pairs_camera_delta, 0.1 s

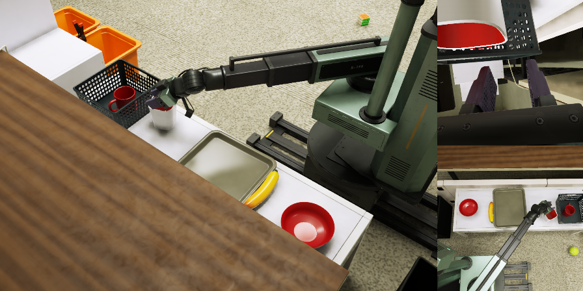R -228 -164 1515, -79 24 57, -22 75 -62, 42. Camera 1546, 0 -69 -73

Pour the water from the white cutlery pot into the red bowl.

position x=+0 y=+1 z=+1 rotation rx=+0.0 ry=+0.0 rz=-0.1
